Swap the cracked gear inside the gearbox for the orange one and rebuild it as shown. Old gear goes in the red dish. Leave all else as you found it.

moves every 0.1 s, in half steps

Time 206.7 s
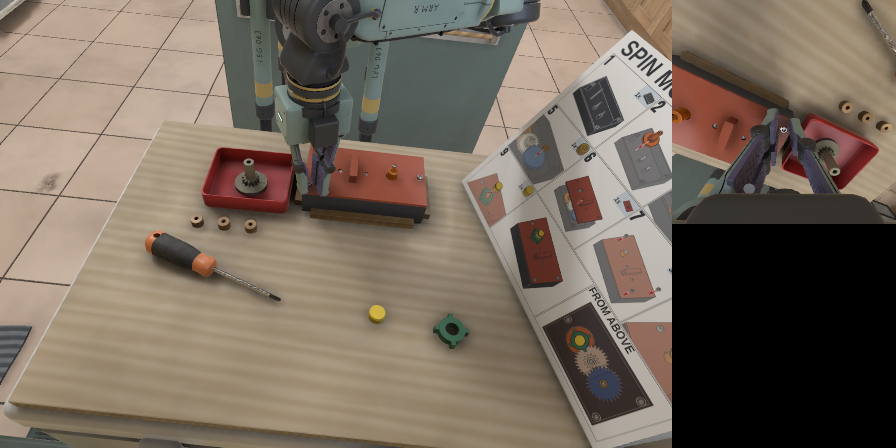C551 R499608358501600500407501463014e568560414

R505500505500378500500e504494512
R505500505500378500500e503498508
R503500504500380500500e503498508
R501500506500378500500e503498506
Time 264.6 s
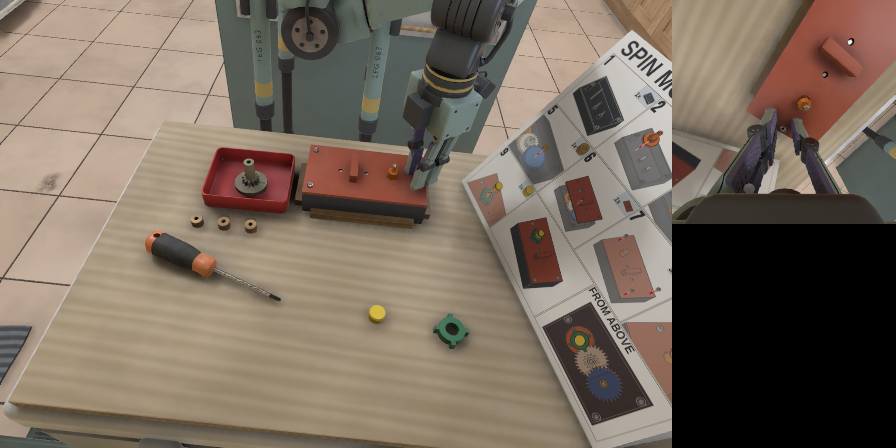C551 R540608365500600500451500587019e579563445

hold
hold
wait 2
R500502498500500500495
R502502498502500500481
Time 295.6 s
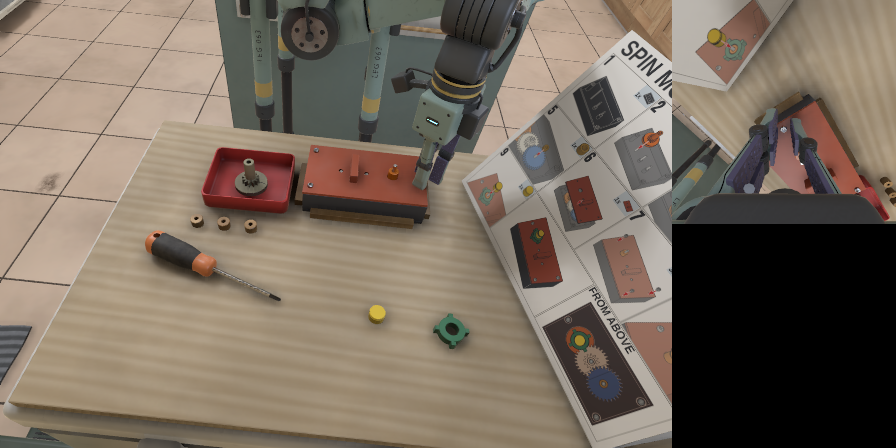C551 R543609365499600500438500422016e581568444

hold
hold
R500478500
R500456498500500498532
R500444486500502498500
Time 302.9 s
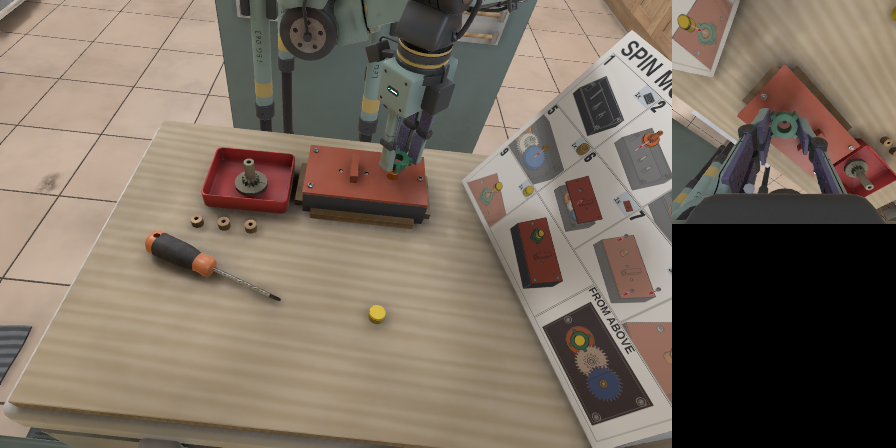C551 R531601367500600500423500436034e578564440

R498512502
R500512500
R500512500
R500512500500500502500
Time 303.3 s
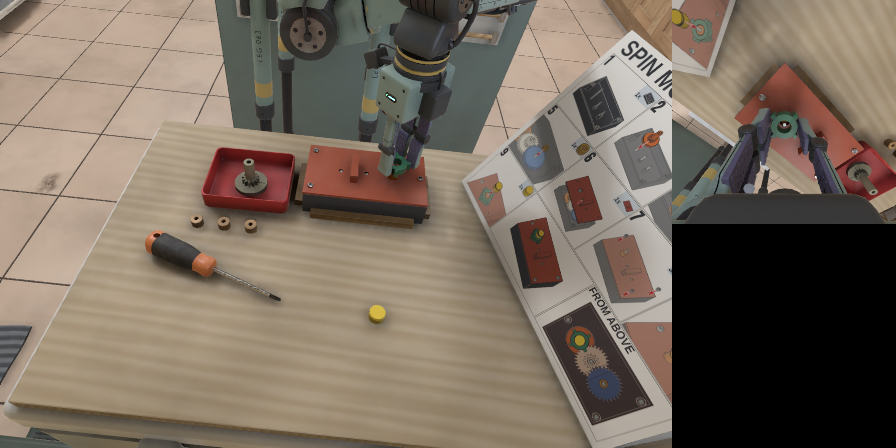C551 R530604367500600500423500436034e579565440

R500512500
R500512500e501498504
R500512500e501498504
R500510500
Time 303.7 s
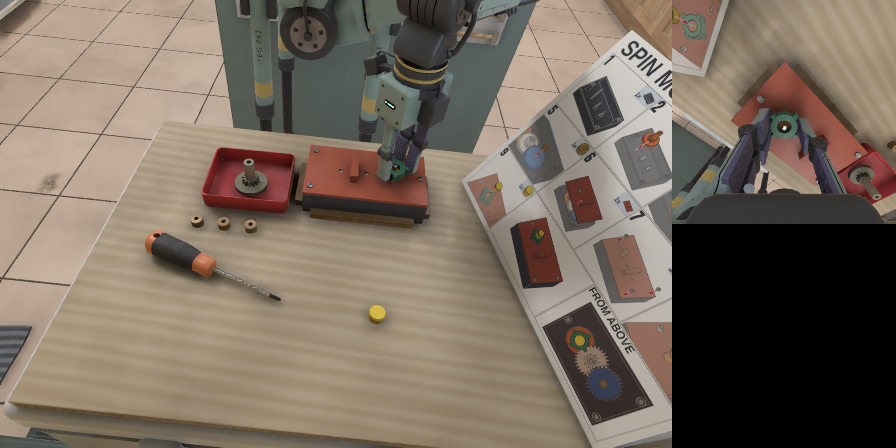C551 R530606367500600500423500436034e579565440

R500512500
R500510500
hold
hold
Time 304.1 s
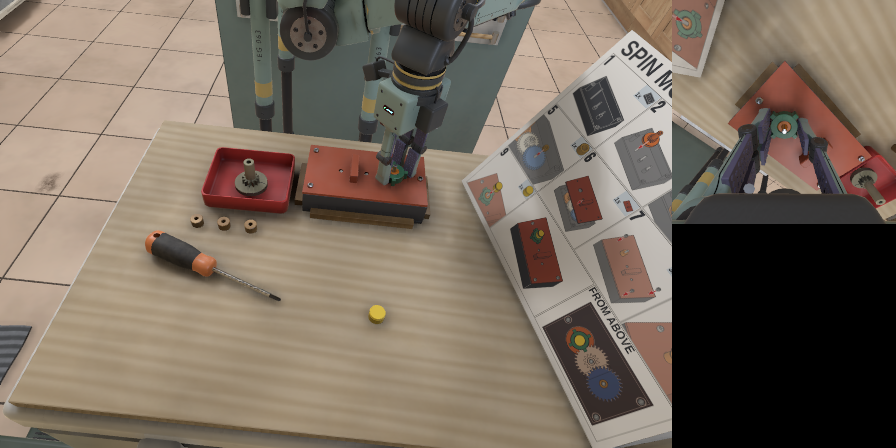C551 R530608367500600500423500436034e580566440

R500500500500500500514
hold
hold
hold
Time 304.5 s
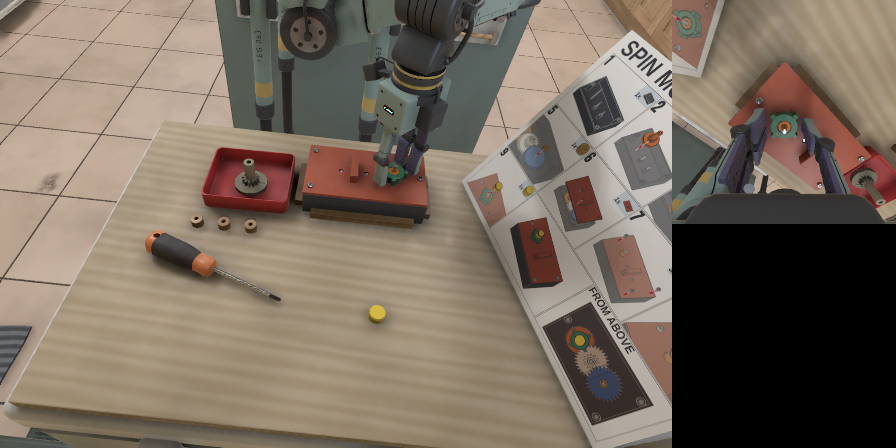C551 R530608367500600500423500436048e580566440

hold
hold
R500478500500500500484
R499454496
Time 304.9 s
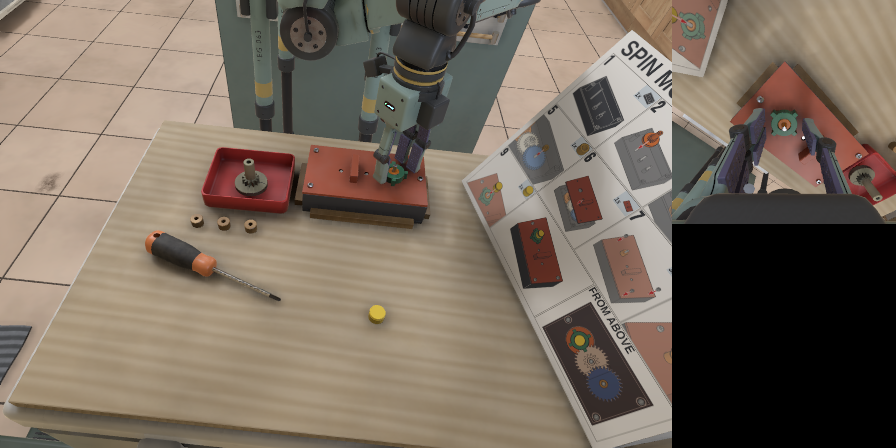C551 R530606367500600500423500436048e579566440

R497438480
R492434457
R488454427
R485476403
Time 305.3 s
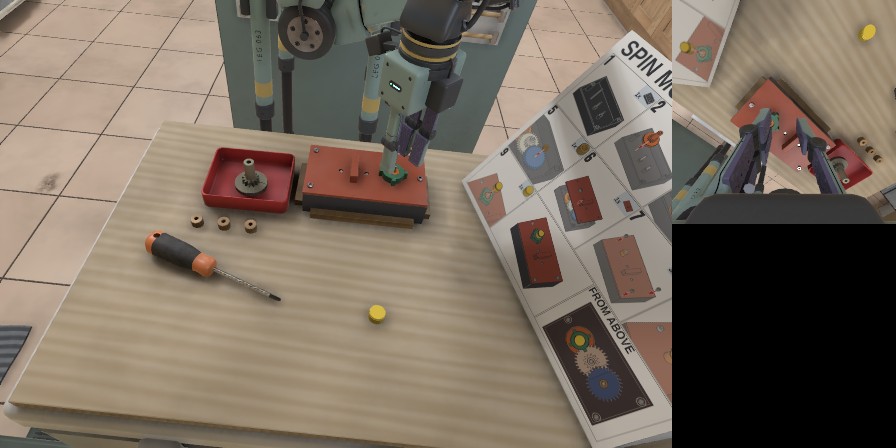C551 R529594358499600500423500436032e575560432

R484502393e462486410
R484516393
R484524393
R484534395
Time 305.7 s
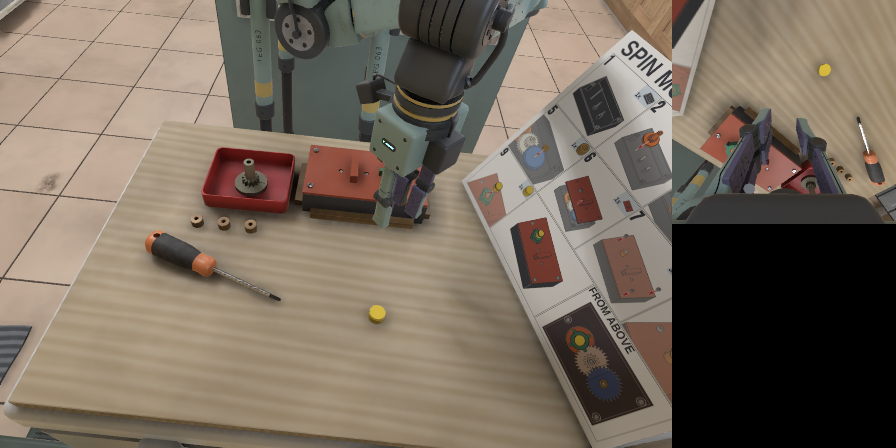C551 R525597333499600501423500436032e567559412

R485542401
R486546409
R488548423
R492546441
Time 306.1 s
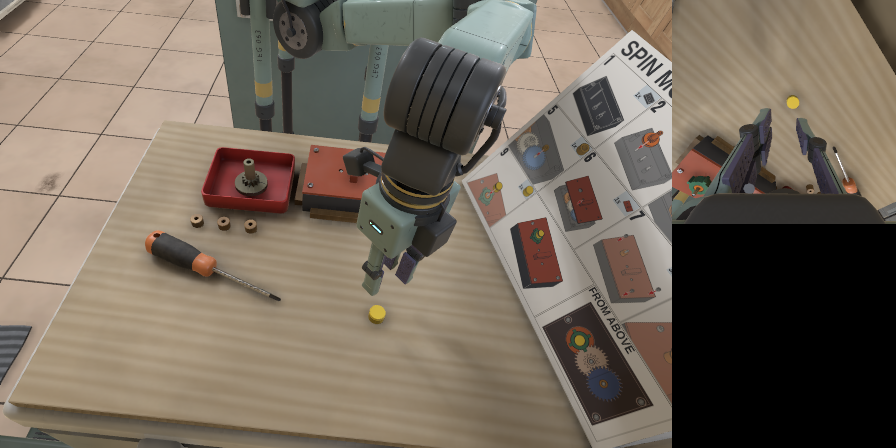C551 R522606316499600501423500436032e558564397

R497538464
R498530482
R499516492
R500506498
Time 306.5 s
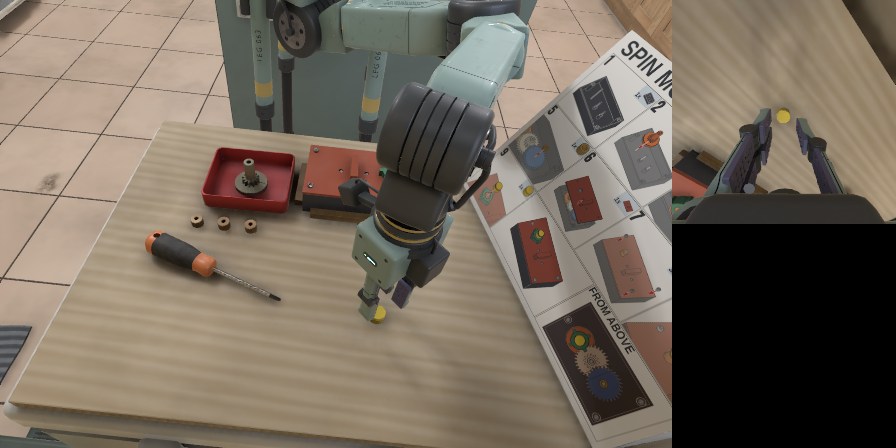C551 R522611312500600500423500436032e556567393

hold
hold
hold
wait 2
R500518500
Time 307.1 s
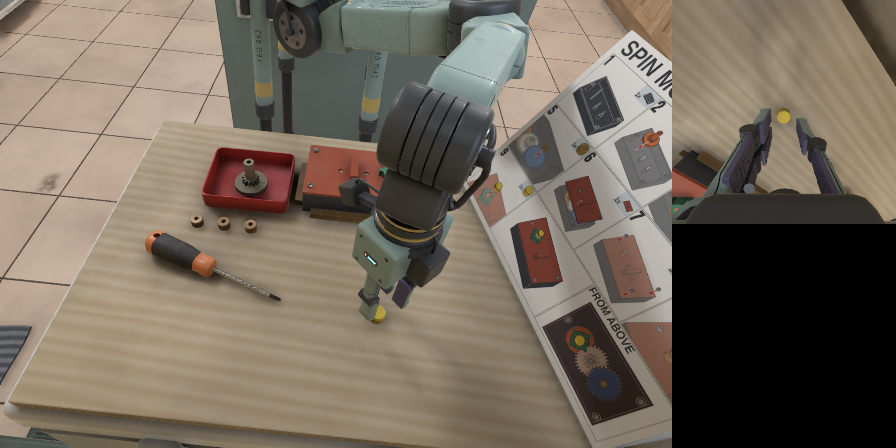C551 R522611312500600500423500436032e556567394

R502536500
R502544500
R500534500
R500518500
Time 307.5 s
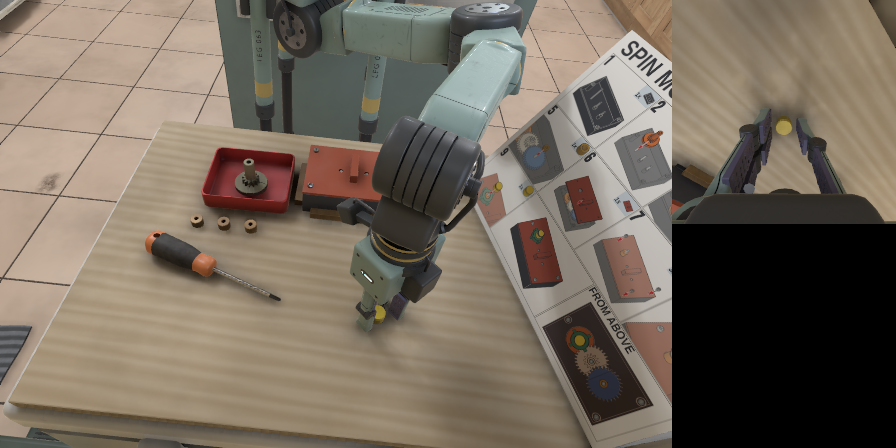C551 R522619312500600500423500436032e558571394

R500506500
hold
R500500500500500498468
hold
hold
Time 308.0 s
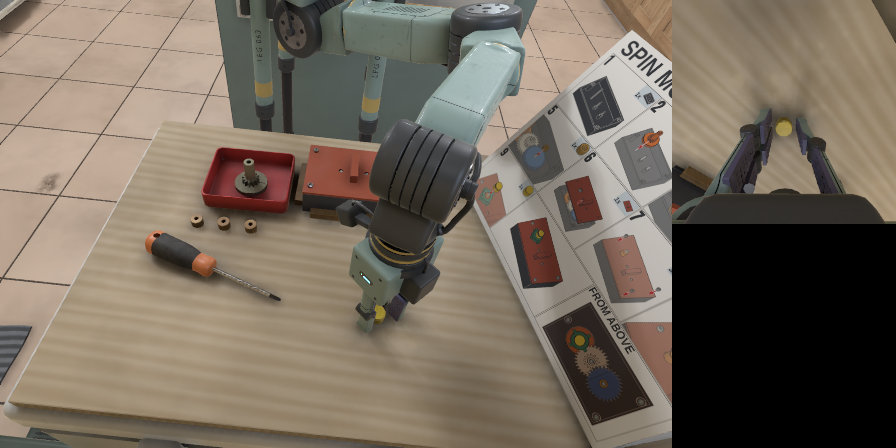C551 R522619312500600500423500436029e558571394

hold
hold
hold
hold
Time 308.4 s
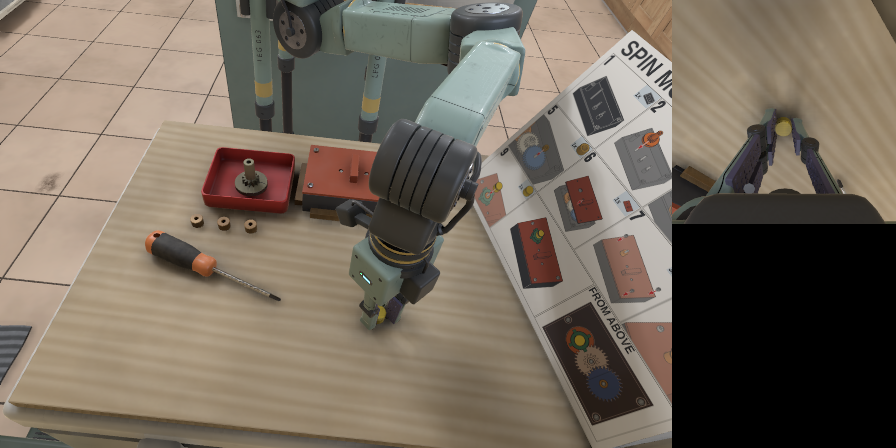C551 R522619312500600500423500436019e558571394

hold
hold
hold
R501474508
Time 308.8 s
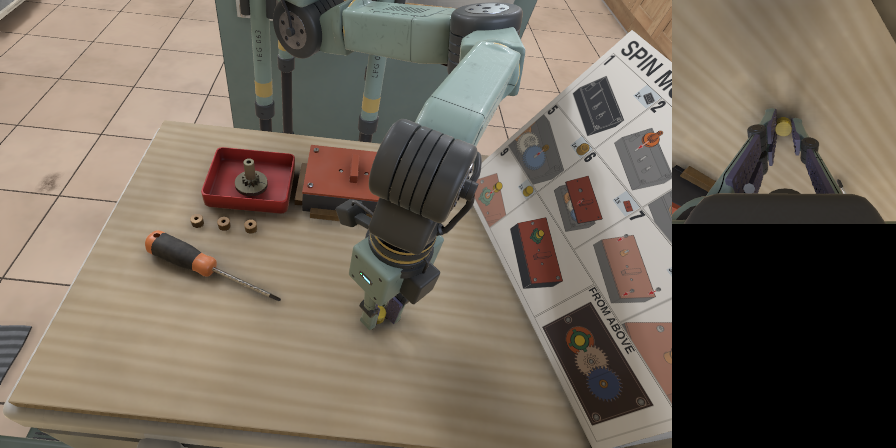C551 R522619312500600500423500436019e558571394

R503448520
R509434549
R512438577
R515446597
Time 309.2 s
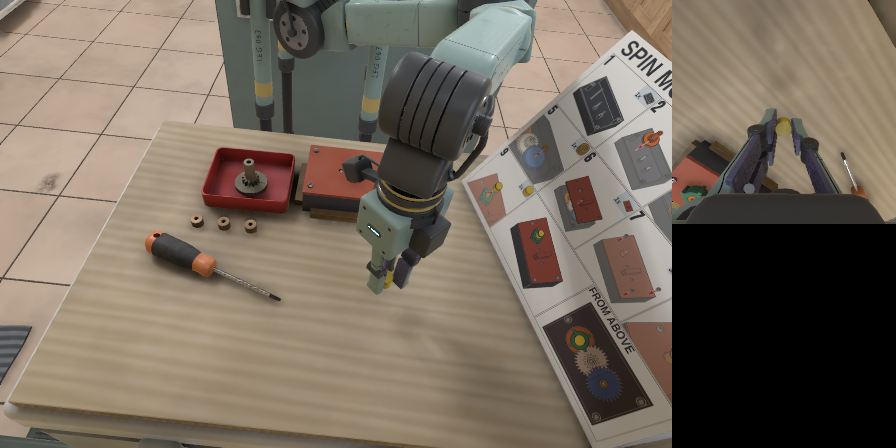C551 R523609319501600499423500436019e562565401

R516454603
R516464605
R517472609e538484590
R515480609e535488592
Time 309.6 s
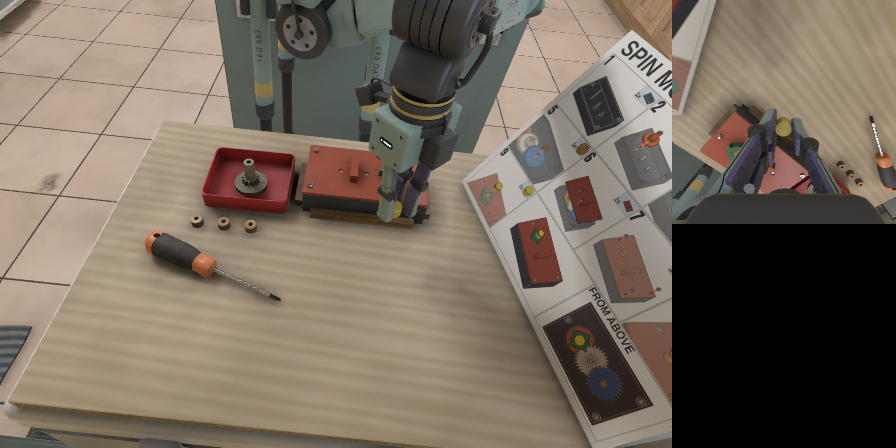C551 R527599343501600499423500436019e571560420

R515488609e533496592
R515498595e527506581
R512510575e521512566
R506518548
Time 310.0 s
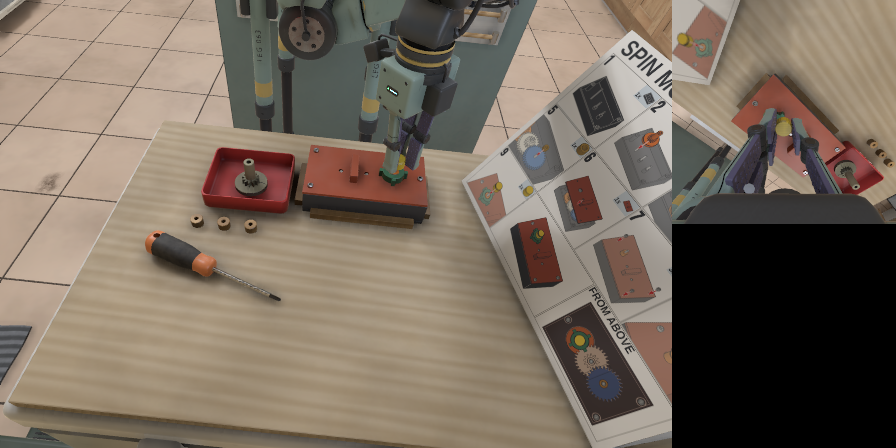C551 R530598363501600499423500436019e577561437

R504520528
R502514512
hold
hold
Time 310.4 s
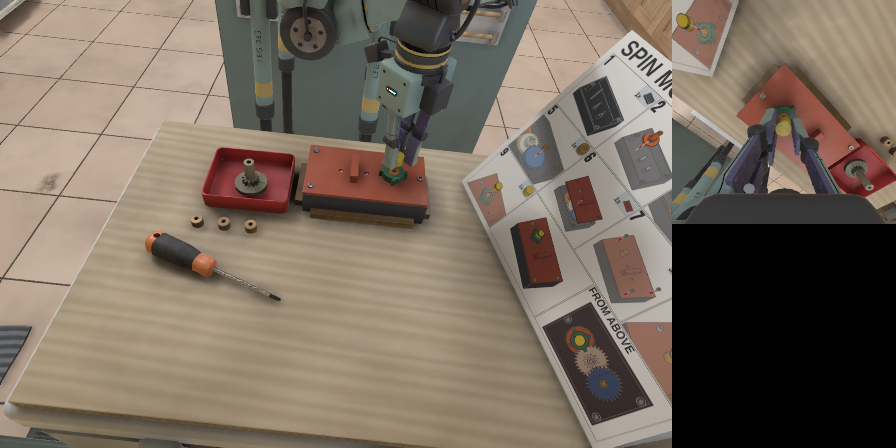C551 R530601367500600500423500436019e578562440

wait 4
R500502500
R500508500
R500512500
R500512498
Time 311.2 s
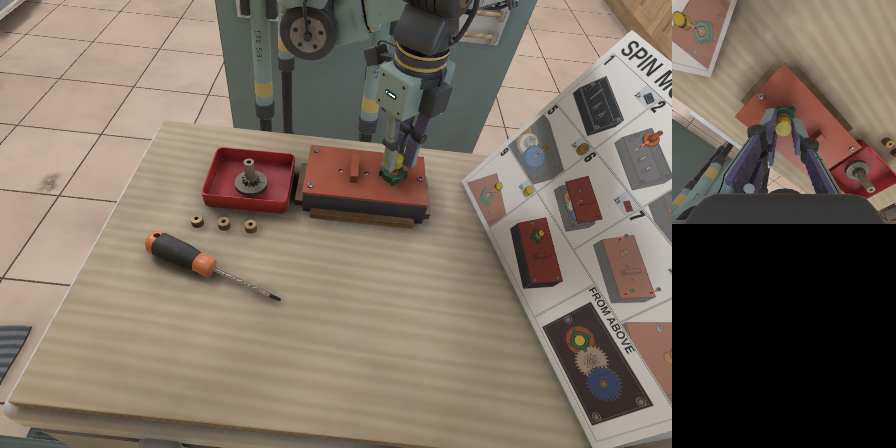C551 R530602367500600500423500436019e578563440

R500510498
R500512500
R500510500
R500506500
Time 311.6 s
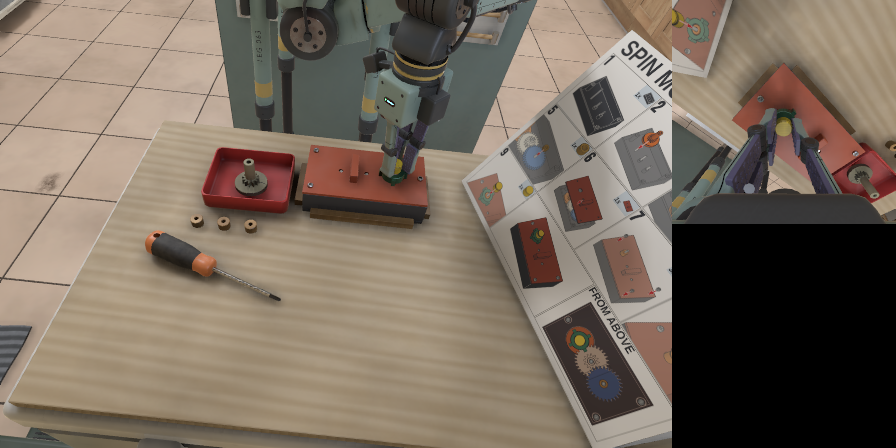C551 R530605367501600500423500436019e579564440

hold
hold
R500508500500500502500
R500514500
hold
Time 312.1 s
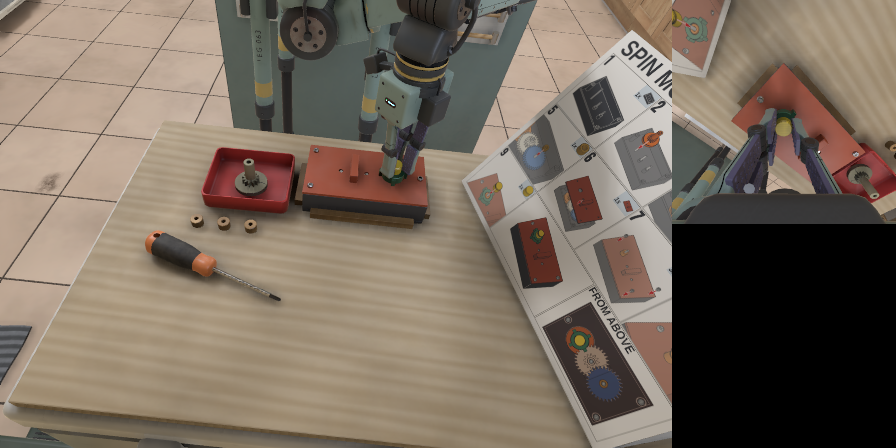C551 R530605367500600499423499436019e579565440

R500512500
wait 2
R500504500
R500498500
hold
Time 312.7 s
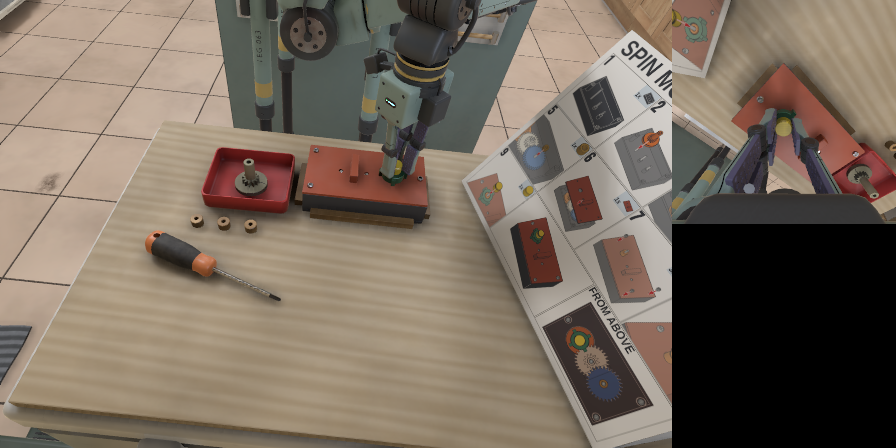C551 R530605367500600500423499436019e579565440

hold
R500496500500500500513
hold
R500498500
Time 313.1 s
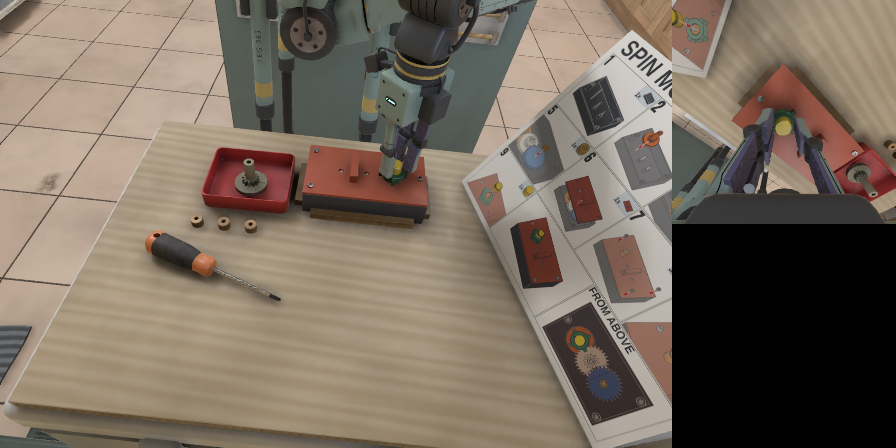C551 R530604367500600499423499436030e579565440

hold
hold
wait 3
R500476500
R500452502
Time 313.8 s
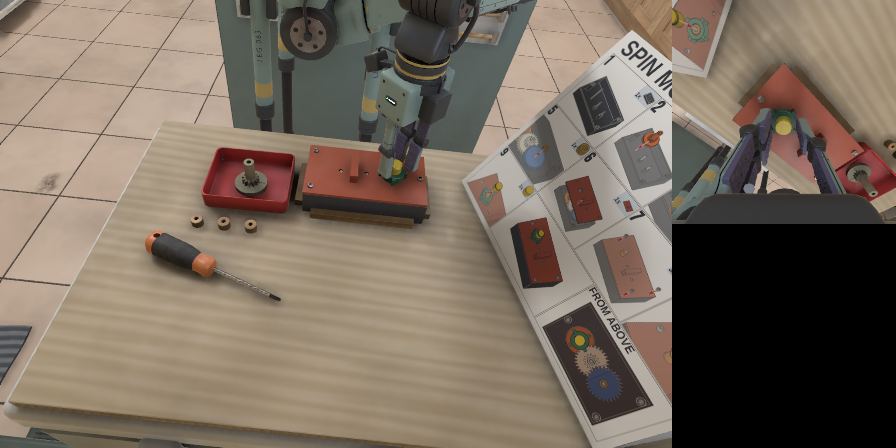C551 R531603367500600500423499436032e579564440

R501440510
R503438520
R505438538
R507442552e500490532
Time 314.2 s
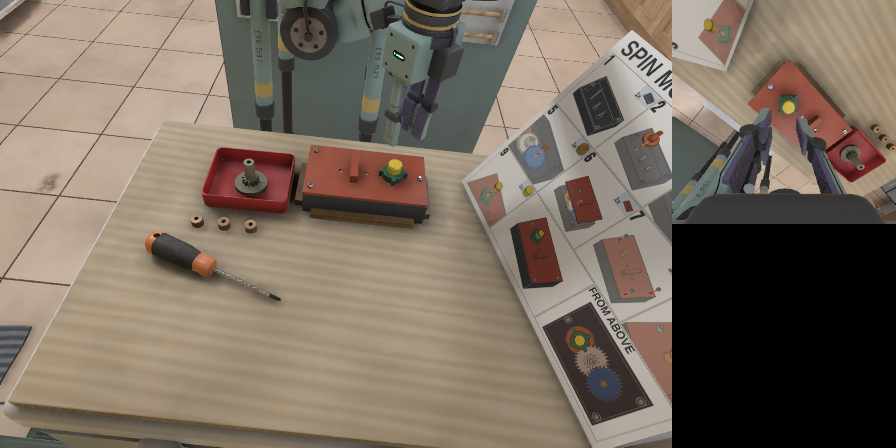C551 R531590371500600499423499436032e577559443

R507454550e502496528
R505468536
R502484518
R501496506
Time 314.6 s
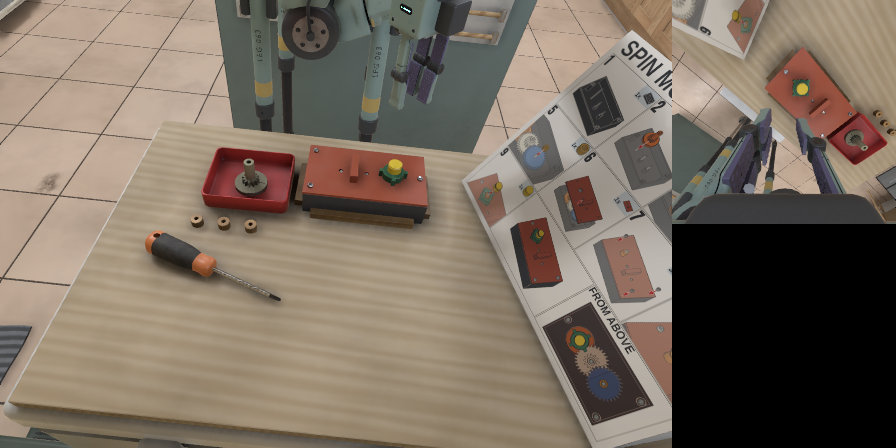C551 R532582379500600499423499436032e577558448

hold
hold
hold
hold
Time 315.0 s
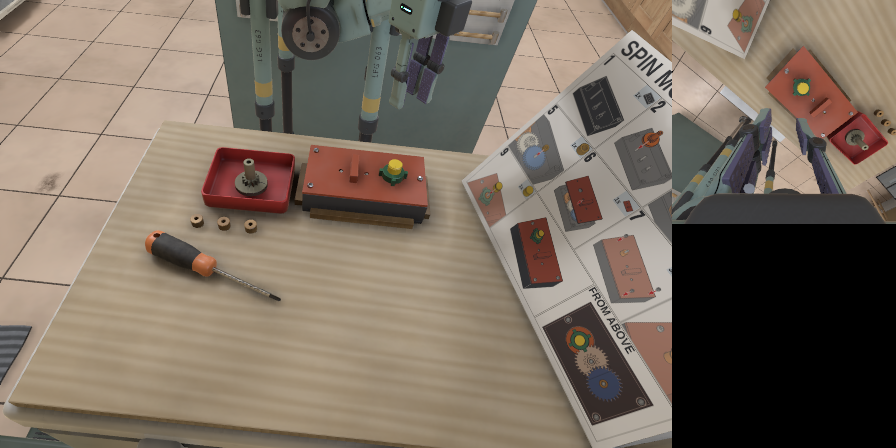C551 R532582379500600500423499436032e577558448

hold
hold
hold
hold
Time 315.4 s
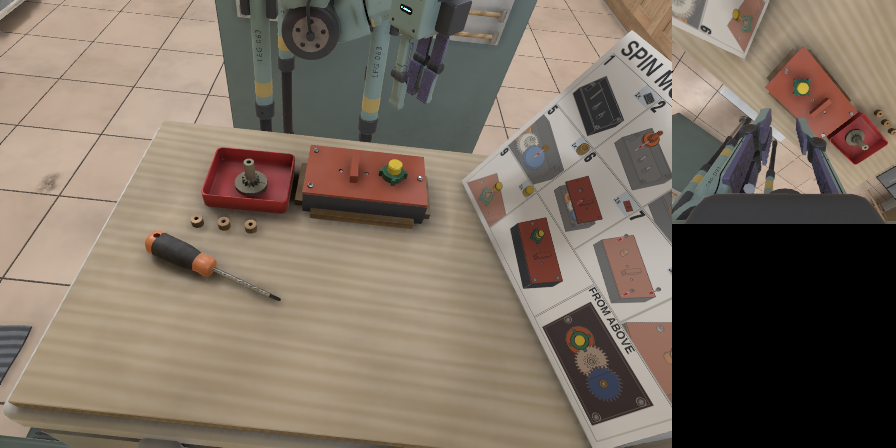C551 R532582379500600500423499436032e577558448

done
